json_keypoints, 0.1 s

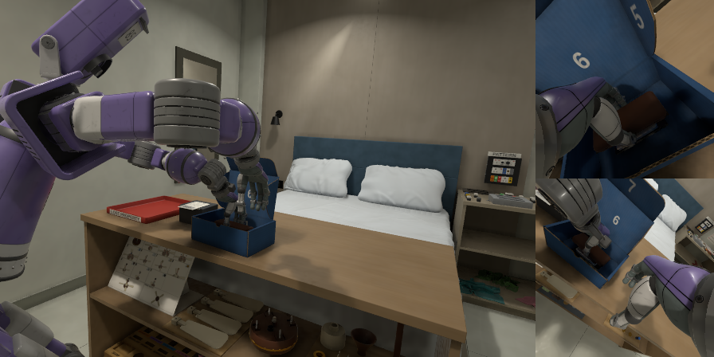R 452 -295 982, -8 -3 -100, 94 34 -8, 68, tips 15 5 125, 21 88 125, 4 88 125, -12 89 122. L 561 -112 859, -1 0 -100, -98 -18 1, 51, tips 13 -12 124, 21 -78 125, 4 -78 125, -13 -79 122. Base. Camera -109 -898 1192, 72 68 -15, 69 -72 6
{"right": {"points": [461.3, -291.6, 1101.3, 410.8, -310.0, 985.4, 493.2, -279.8, 978.1], "thumb": [15.2, 5.2, 124.6], "index": [21.2, 88.0, 125.2], "middle": [4.3, 88.3, 125.5], "ring": [-12.5, 89.0, 121.6]}, "left": {"points": [561.9, -111.9, 978.7, 526.1, -118.4, 859.0, 595.9, -105.7, 858.4], "thumb": [12.9, -12.1, 124.3], "index": [20.8, -77.6, 125.2], "middle": [3.6, -78.5, 125.4], "ring": [-12.8, -78.9, 121.6]}, "base": [0.0, 0.0, 0.000]}

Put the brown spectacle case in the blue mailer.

{"right": {"points": [461.2, -291.6, 1101.3, 410.6, -310.0, 985.3, 493.2, -279.7, 978.0], "thumb": [15.4, 5.2, 124.9], "index": [21.4, 88.2, 125.5], "middle": [4.3, 88.5, 125.5], "ring": [-12.2, 89.0, 121.1]}, "left": {"points": [561.8, -110.6, 967.6, 533.6, -116.0, 847.7, 589.1, -106.0, 847.5], "thumb": [14.0, -31.1, 122.3], "index": [20.3, -67.5, 124.2], "middle": [3.9, -72.9, 124.3], "ring": [-12.4, -76.1, 121.4]}, "base": [0.0, -0.1, 0.000]}
